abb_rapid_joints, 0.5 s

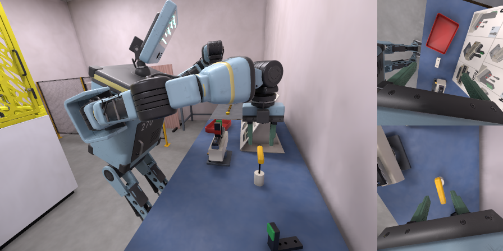R joints 129 19 -98 63 -77 93 -51, 618 -146 169, 0 0 -100, 100 6 0, 50. L joints 145 56 -88 118 119 -105 -20, 383 252 271, 0 -1 -100, 100 6 0, 110. Torso joints 425. Base. Camera 614 -677 430, -39 85 -35, 92 38 -10
T_ROB_R: MoveAbsJ [128.6,19.2,-97.8,62.5,-76.8,93.3,-50.8], vmax, fine, tool0;
T_ROB_R: g_MoveTo 50.3;
T_ROB_L: MoveAbsJ [145.1,56.0,-88.4,117.9,118.5,-104.6,-20.4], vmax, fine, tool0;
T_ROB_L: g_MoveTo 110.0;
Set_torso [425.1];
Set_base [0.0,0.0,0.0];

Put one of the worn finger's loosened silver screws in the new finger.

T_ROB_R: MoveAbsJ [132.6,17.1,-95.9,57.6,-75.1,98.7,-52.8], vmax, fine, tool0;
